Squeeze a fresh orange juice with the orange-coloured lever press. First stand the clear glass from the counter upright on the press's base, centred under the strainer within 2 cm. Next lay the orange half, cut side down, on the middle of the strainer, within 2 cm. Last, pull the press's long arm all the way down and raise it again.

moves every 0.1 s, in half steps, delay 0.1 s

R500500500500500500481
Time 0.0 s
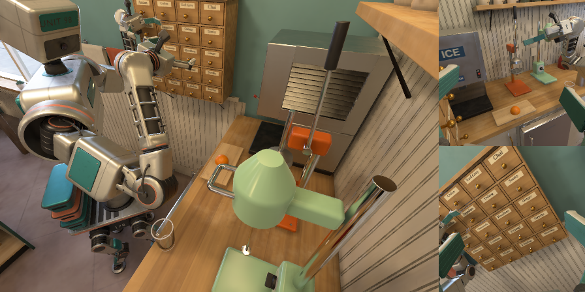C540 R464549450526507596588539473144e461612339 L417546532569507428429529436144e359624590

R502506489498502500500
R505516471496504499500
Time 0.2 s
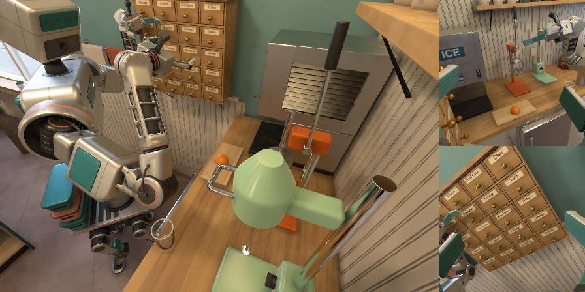C540 R464549450526507596588539473139e461612339 L417546532569507428429529436144e359624590

R512530441491508497500
R518544414489512498500
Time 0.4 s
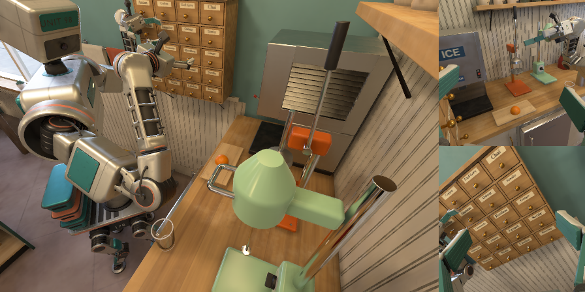C540 R464550447527508596588539472125e460613337 L417546532569507428429529436144e359624590

R520556393485514496500
R521564383483516497500e408530390
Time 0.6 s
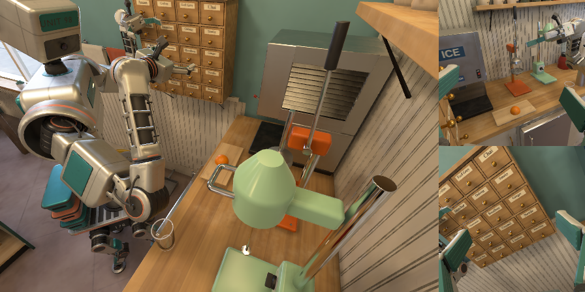C540 R466554440531511595587537467125e456614330 L417546532569507428429529436144e359624590

R516568382483516495500e408542410
R513570384483516497500e413560432
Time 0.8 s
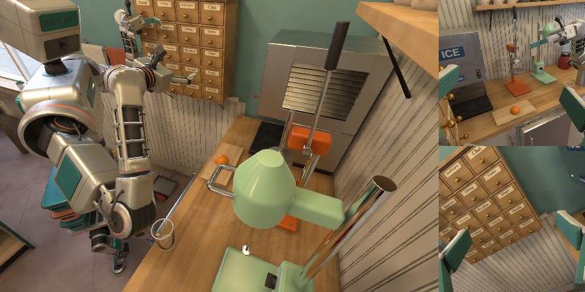C540 R467558432534513593586535463125e449617321 L417546532569507428429529436144e359624590

R509574385483516497500e419572455
R507576385481516497500e426580470
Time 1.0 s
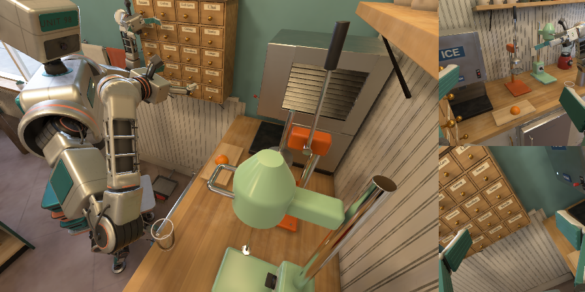C540 R468564423538517591585532458125e441622315 L416546532569507428429529436144e359624590

R503580384481516497500
R498582383483514497500
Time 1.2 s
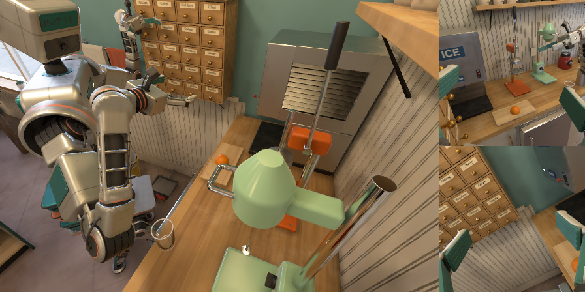C540 R469570413543520588583529453125e435629312 L417546532569507427429529436144e359624590

R494586383484514499500
R491588386484514499500
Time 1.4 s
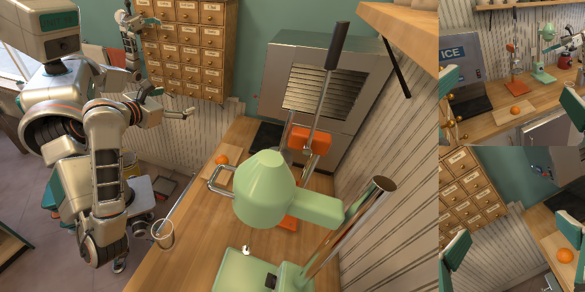C540 R469578401547524585581525447125e428637312 L417546532569507427429529436144e359624590

R487590389484514499500
R481592390484514499500
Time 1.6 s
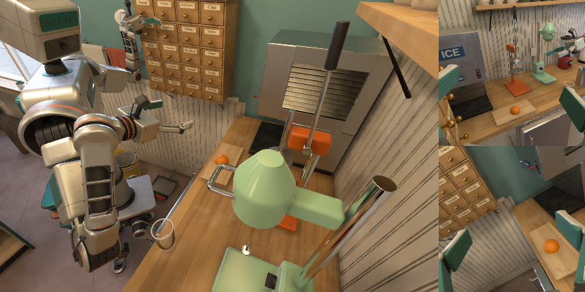C540 R468585391551527582579523443125e421645312 L417546532568507427429529436144e359624590

R476594393486514498500
R472596395486514500500
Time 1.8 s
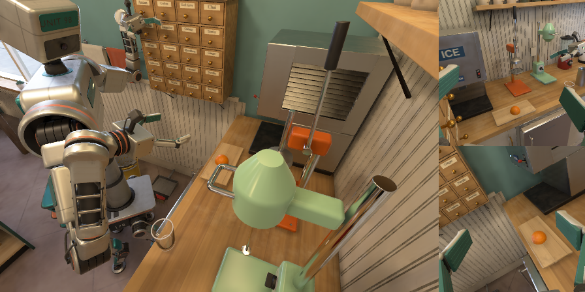C540 R466593382554529579577519440125e412652313 L417546532569507427429529436144e359624590

R468596398488512500500
R465598400488512500500
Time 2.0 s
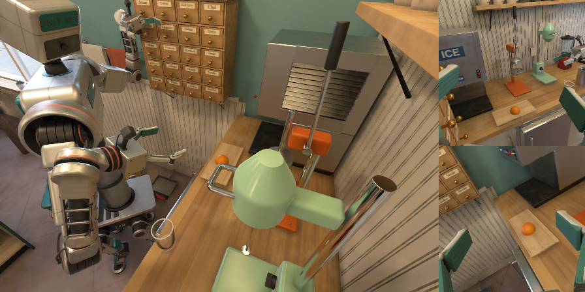C540 R464601374557532576575517436125e402658314 L417546532569507427429529436144e359624590

R461598401488510500500
R457600404488510500500e365540539
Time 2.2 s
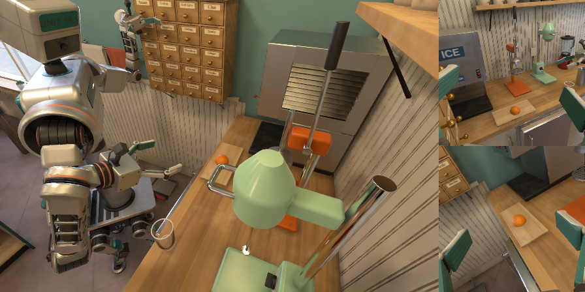C540 R461609366560534573573514433125e391663316 L417546532568507427429529436144e359624590

R456600406488510500500e367530543
R456600406490510500500e372522546
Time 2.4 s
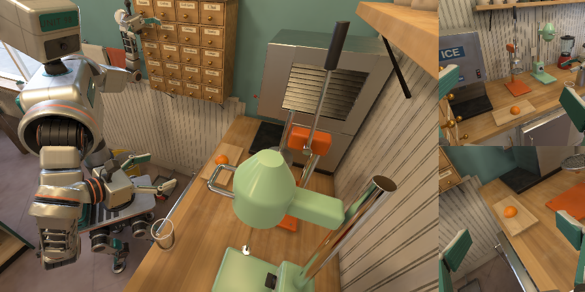C540 R457617358562535570571512431125e380667319 L416546532569507427429529436144e359624590

R456600406490510500500
R458600406490510500500
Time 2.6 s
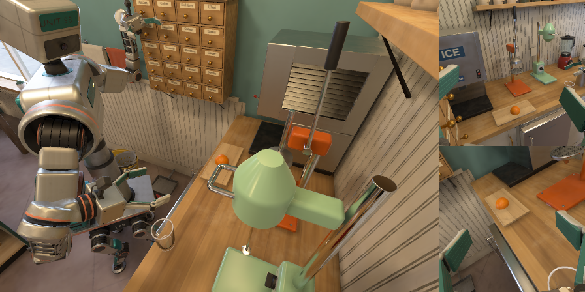C540 R454625350564537567569510429125e369669324 L417546532569507428429529436144e359624590

R456600406489510498500
R456598406489510498500
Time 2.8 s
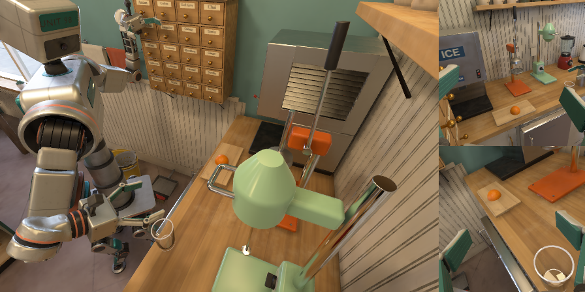C540 R450633342566538565567507427125e359670328 L416546532569507428429529436144e359624590

R456596408490510500500e419488536
R459594412490510500500e434486529
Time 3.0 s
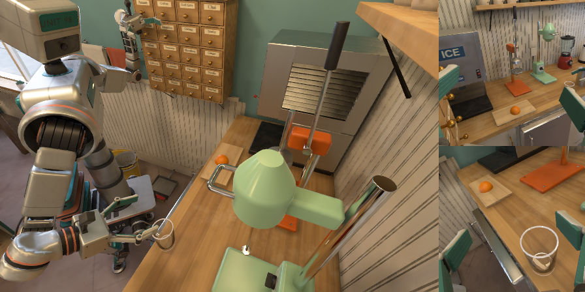C540 R446642334568539562565504425125e350669331 L417546532569507428429529436144e359624590

R465582423490508500500e449488523
R472564440492506501500
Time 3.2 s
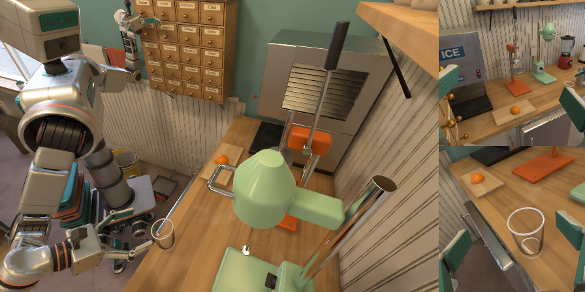C540 R443649327570540559563502423125e344668334 L416546532569507428429529436144e359624590

R481542461494504501500
hold
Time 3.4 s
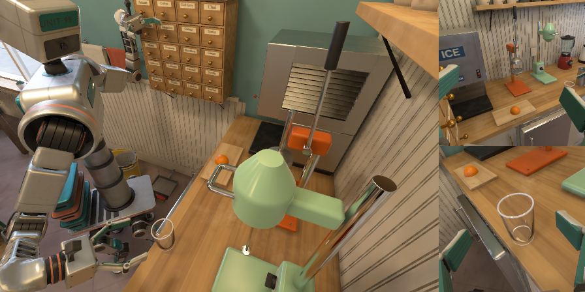C540 R441655322571541557562501422125e341667336 L416546532569507428429529436144e359624590

hold
hold
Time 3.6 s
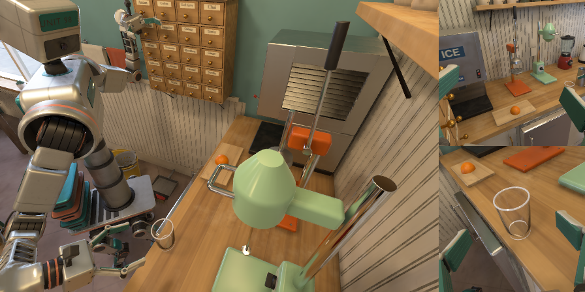C540 R440656320571542556562500421125e339667336 L417546532569507428429529436144e359624590

hold
R512510508500500500487
R523524518
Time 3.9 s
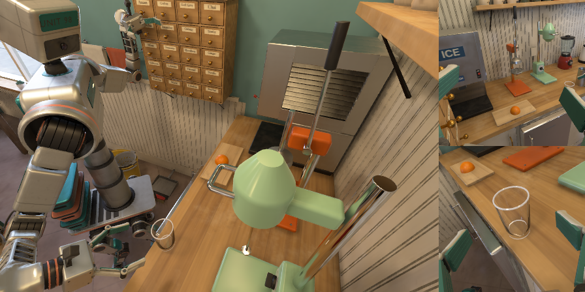C540 R440656320571542556562500421125e339667336 L417546532569507428429529436144e359624590

R542540533
R556552541
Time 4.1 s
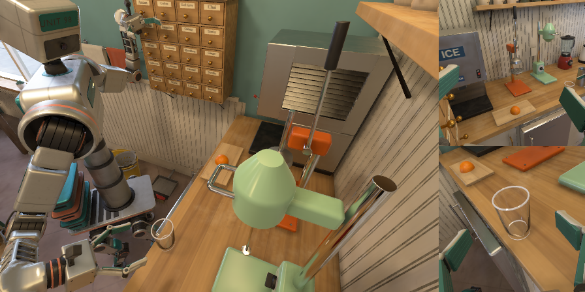C540 R441658321571542556562500421118e340667337 L416546532569507428429529436144e359624590

R560552545e536534532
R560548543e538534532
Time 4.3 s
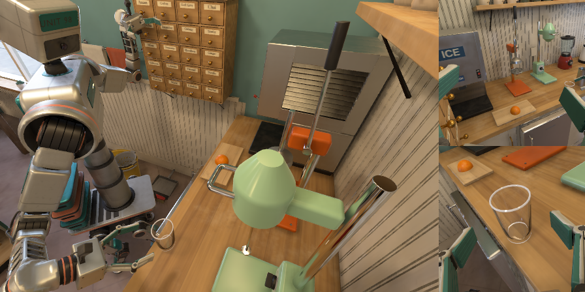C540 R446662325571542556562500421112e342670339 L417546532569507428429529436144e359624590

R556542541
R551536540
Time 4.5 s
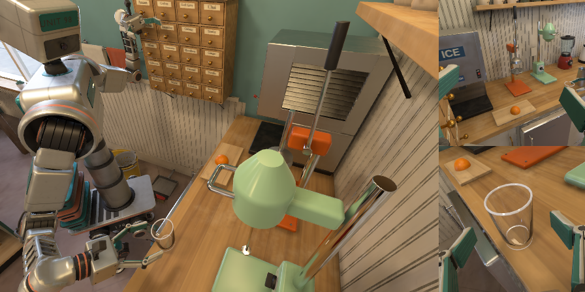C540 R450665327571542556562500421112e345673341 L417546532569507428429529436144e359624590

R544528535
R535522529e514510510
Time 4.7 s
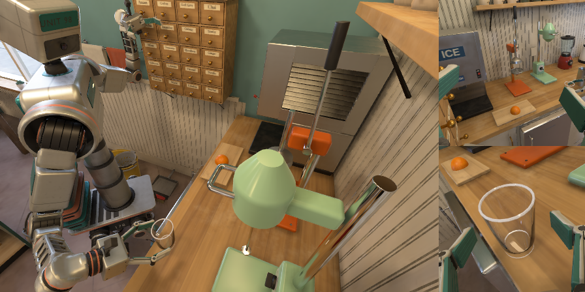C540 R455669332571542556562500422112e348675343 L417546532569507428429529436144e359624590

R523514518e505504503
hold
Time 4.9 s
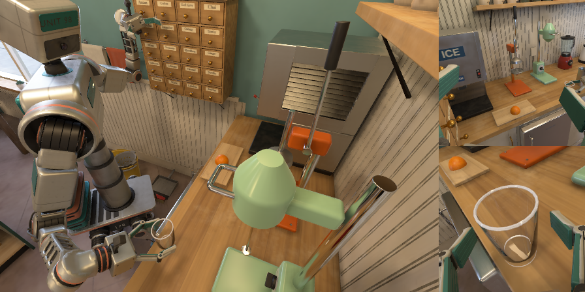C540 R459671334571542556562500421112e350676344 L417546532569507428429529436144e359624590

hold
R500500500500502500460
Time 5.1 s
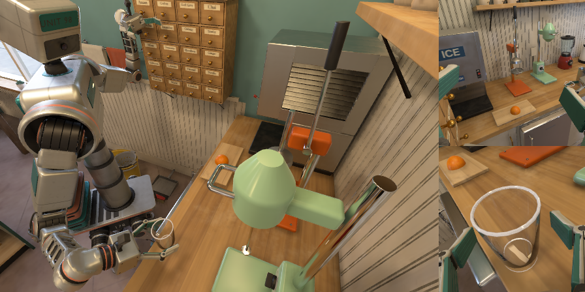C540 R460672335571542556562500421112e350676344 L417546532569507428429529436144e359624590

R500500500500500500460
R500500500500500500460
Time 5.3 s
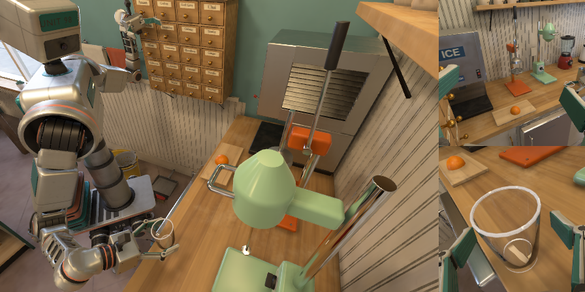C540 R460672335571542556562500421112e350676344 L417546532569507428429529436144e359624590

R500500500500500500460
R500500500500500500460
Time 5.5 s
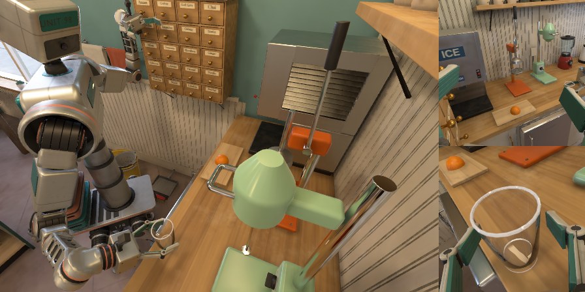C540 R460672335572542556562500421089e350676344 L417546532569507428429529436144e359624590

R500500500500500500460
R500500500500500500460
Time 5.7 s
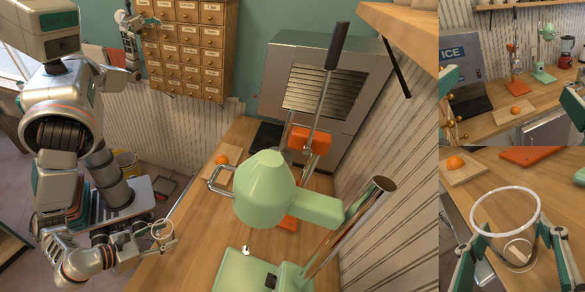C540 R460672335572542556561500421071e350676344 L417546532569507428429529436144e359624590

R500500500500500500490
R500500500500500500490
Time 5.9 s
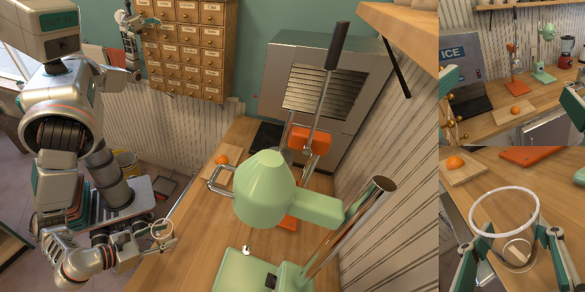C540 R460672335572542556562500421063e350676344 L417546532569507428429529436144e359624590

R500500500500500500490
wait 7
R500478500
R507458503500502500500
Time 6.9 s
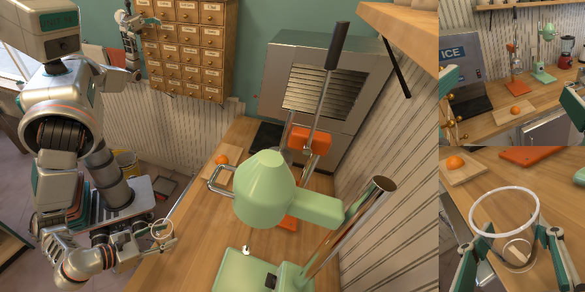C540 R460672335572542556561500421063e350676344 L417546532569507428429529436144e359624590

R531440515500506500500
R560438530500510500500e559514490
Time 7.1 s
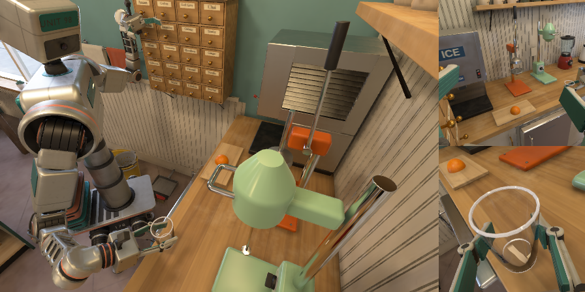C540 R461670335572542556561500421063e350676343 L417546532569507428429529436144e359624590

R593454547500514500500e582526506
R613478556500516500500e593532521
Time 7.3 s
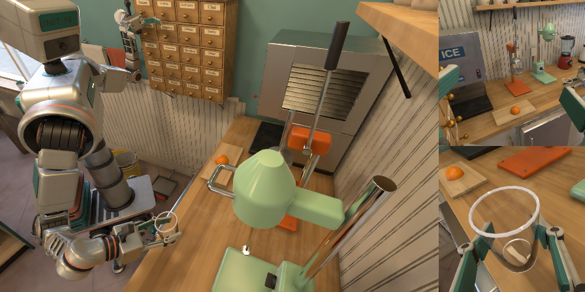C540 R464665337573542554559500420063e354676342 L416546532569507428429529436144e359624590

R624494560500520498500e595532535
R626500562500520498500e594530543
